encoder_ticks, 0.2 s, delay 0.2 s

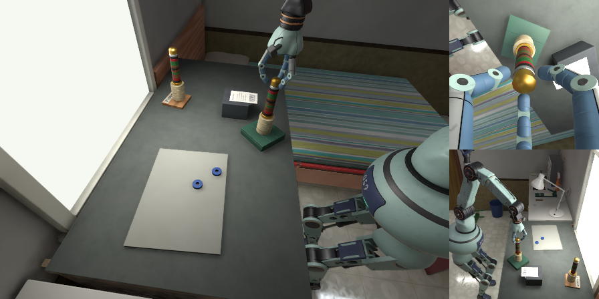R joints 22 13 105 4 55 27, 413 -165 246, 0 0 -100, 63 -78 0, 41, tips 0 -29 147, 25 14 147, -25 14 147. Torso joints 263. Base. Camera 445 460 573, 12 -66 -74, -97 -24 5
2298,2191,3238,2093,2672,2355,41,0,-29,147,25,14,147,-25,14,147,263,0,0,2048

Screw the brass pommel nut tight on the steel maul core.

2298,2192,3237,2095,2673,1798,42,0,-29,147,26,14,147,-26,15,147,263,0,0,2048
